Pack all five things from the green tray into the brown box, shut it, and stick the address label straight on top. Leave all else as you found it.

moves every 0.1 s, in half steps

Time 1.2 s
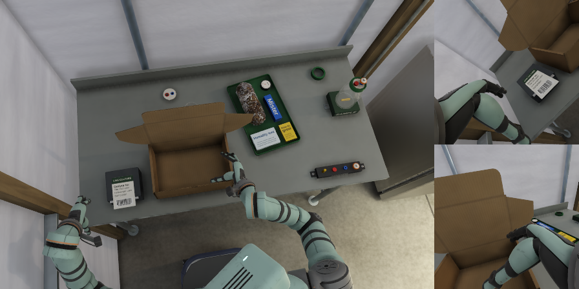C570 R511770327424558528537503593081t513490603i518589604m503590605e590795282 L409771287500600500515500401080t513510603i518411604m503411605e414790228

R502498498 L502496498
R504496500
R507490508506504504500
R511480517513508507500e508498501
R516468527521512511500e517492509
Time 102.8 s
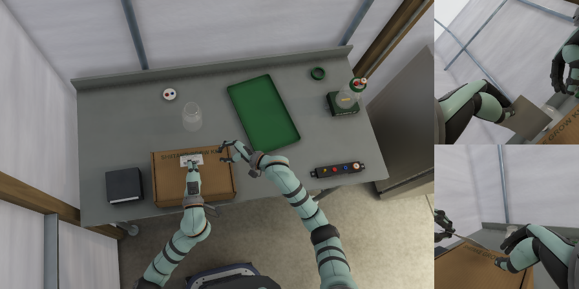C570 R514779341418557490475482595016t513525604i518553605m504553605e600788272 L490767328490560579507580440000t512464603i515456604m504456604e454799232

hold
hold
R493500492502500500500 L501516492500500502500
R489502485504500500500 L501532486
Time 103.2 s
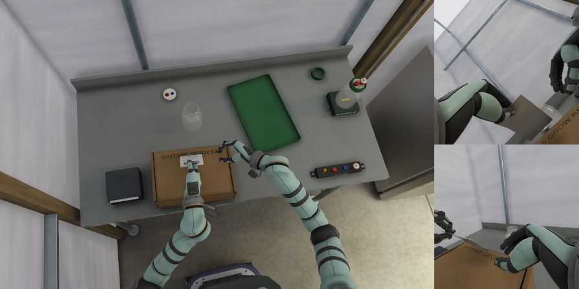C570 R514779340418557490475482595016t513525604i518553605m504553605e600789271 L490769327490560579507580440000t512464603i515456604m504456604e454799230

R487504483504500500500 L502532478
R485504483504500502500 L504528470
R485504483506500502500 L502526470
R487504485506500500500 L502528472
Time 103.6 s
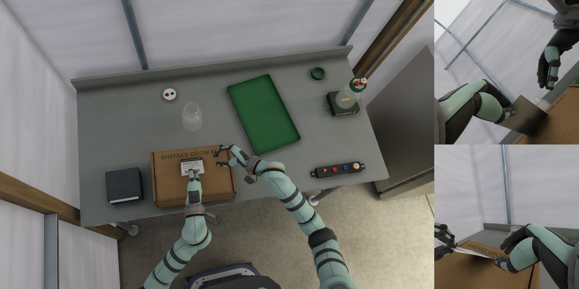C570 R511780337418557492476478594016t513525604i518553605m504553605e598791269 L491776322490560579507580440000t512464603i515456604m504456604e454803223

R489504487504500500500 L502530474e492508472
R489502487504500502500 L502530478e490506475
R489500489 L503530484
R491502489502500500500 L501528488
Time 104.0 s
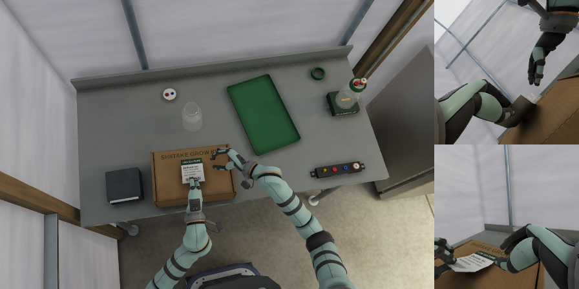C570 R508781335418557494476475594016t513525604i518553605m504553605e597793267 L491783317490560579507580440000t512464603i515456604m504456604e453804217

R493502488504500500500 L501526490
R493502490 L500524494
R493500492 L500514496
Lt502485493i501513494
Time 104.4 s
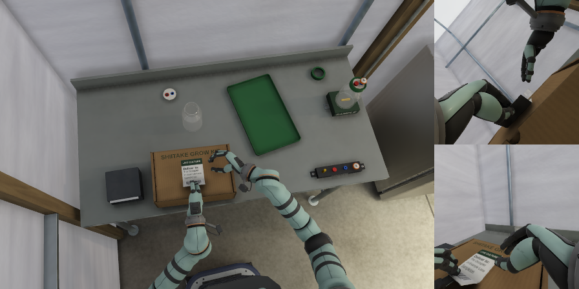C570 R507783333418557495476474593016t513525604i518553605m504553605e596794265 L492789316490560579507580440000t512464603i515456604m504456604e452805213

hold
hold
R472502500 Lt501492497i502507497m500503498
R442506502e446500506 L500494498t501500500i501500500m500500501
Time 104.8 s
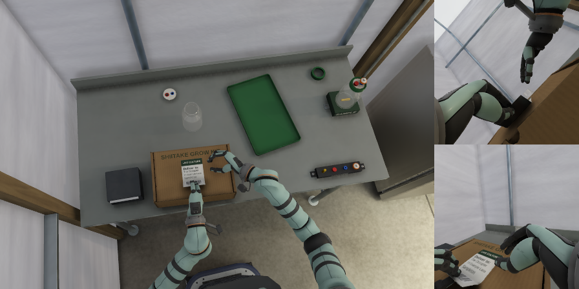C570 R504783333418557495476474593016t513525604i518553605m504553605e594794266 L492788316489560579507580440000t511464603i515456604m504456604e452805213

R432510501 L498492500t500501500i500499500m500499500
R438516500502500500500e459494509 L498492500t500502500i499498500m500498500
R456522499e483490513 Lt500502500i499498500m500497500
R474524498 L500492500t500503500i499497500m500497500
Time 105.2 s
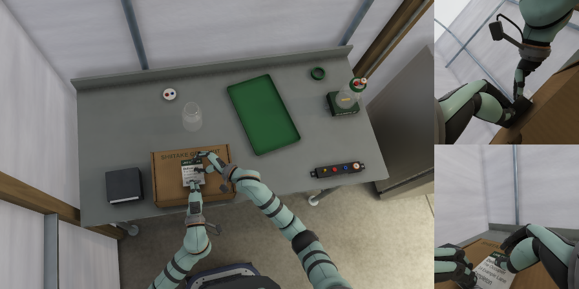C570 R491787334418557495476473593016t513525604i518553605m504553605e585793267 L491788316490560579507580440000t512466603i515454605m504454604e453805214

R490522497 Lt500510500i500492500m500492500
R498518496 L502492498t500512500i502492500m500492500
R500510498 L502492498t500512501
L500492498t501508500i502496501m500497501
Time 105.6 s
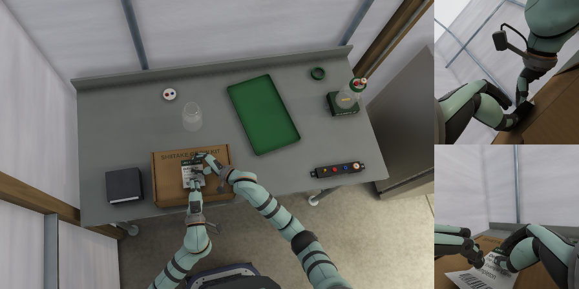C570 R490791333417556495476473593015t515526604i518553605m504554605e584794267 L492787317489560579507580440019t512478604i516446605m503446605e453805214

Rt497498500 L501492488i502498501
Rm499500500 L502490478t501502500
Rm499501501 L504488472t500499500
Rt496499500 L504488470t500497500e497502486
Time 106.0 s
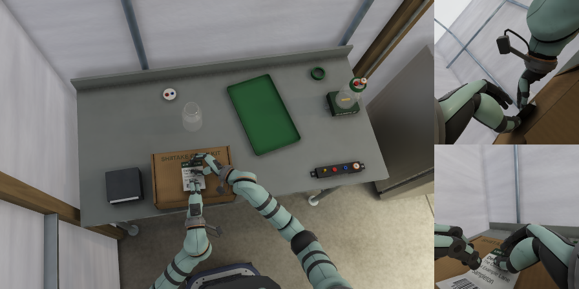C570 R489791333417556495476473593015t515525604i518553605m504551603e584794267 L492786314489560579507580440026t513483605i518444606m503445605e453806212

Rt495499500m498504502 L506488468t500496500e495502486
Rm498505503 L506488470t500495499
Rt494500500m498506503 L503490480t500495499
Rm499506503
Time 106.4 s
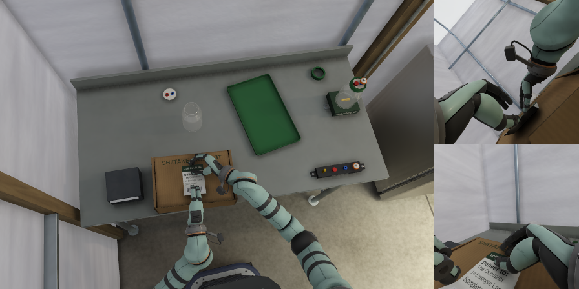C570 R489790333417556495476473593015t514525604i518553605m503551604e584794267 L492784308490560579507580440021t513479604i518444606m503445605e452806209

Rt494499500m499506503
hold
Rt493498500m499506503
Rm500507503
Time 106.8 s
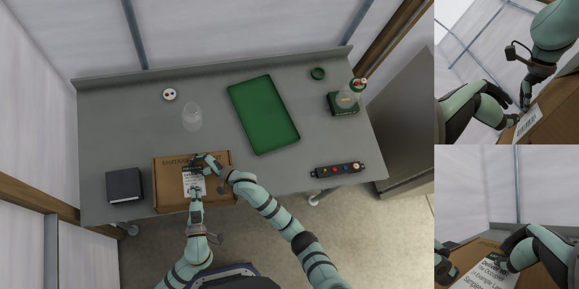C570 R490790333417556495476473593015t514525604i518553605m503552604e584794267 L492784308490560579507580440020t513477604i518444606m503445605e452806209

hold
Rm500507503 L500500502
Rt492498500
hold
hold
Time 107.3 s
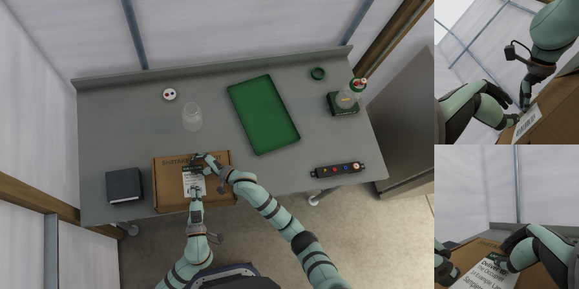C570 R490790333417556495476473593017t514525604i518553605m504556606e584794267 L492784309490560579507580440020t513477604i518444606m503445605e452806210

R503498492t491498500m499502501 L466488496500494500500t499506500i500494500m500494500
R509492483 L431478493500490500500t499511500i500488500m500488500
R525492486t491497500m500498499 L419474488500488500500t499514500i500486500m500486500e463492483
R540496495m501496498 L415472486500486502500t500510500e463490485
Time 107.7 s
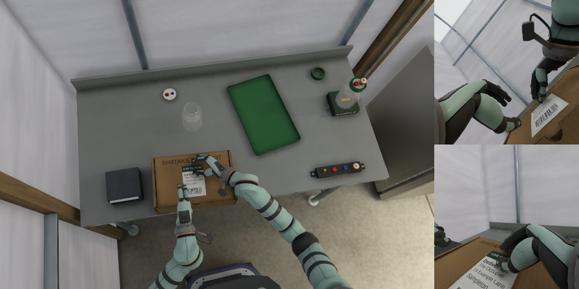C570 R492790331418557495476473593016t510527604i518553605m503558607e586795265 L480781308485561578511580440039t512486604i518434606m503435606e447805207

R532506498t495496501 L415470492500484502500e467490488
R516516499t497496501m500497499 L420472498500482500500e472490494
Rt496494501 L428476501500484500500
Rt495492501 L442480502500488500500
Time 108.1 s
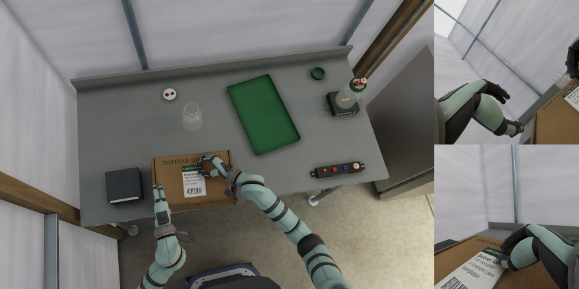C570 R496790331417556495476473593013t513529604i518553605m504555606e589795265 L462776306476561576517579442049t513492604i518430606m503430605e440803205

R500500500t494491501 L468488502500492500500
R494492500t494490501
R478488496
R459490491t496492500 L502496498
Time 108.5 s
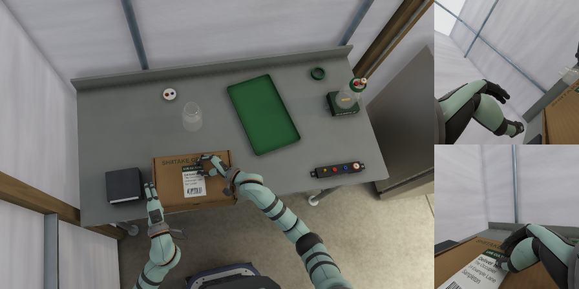C570 R494789331418557495476473593017t510524605i518553605m503554605e587795265 L458775307473561575519579442049t513492604i518430606m503430605e440803205

R449496490t498494500e467492510
R451504491t499497500e477486516
R470512496t500499500e489490513
R488516497t500499500e498496506
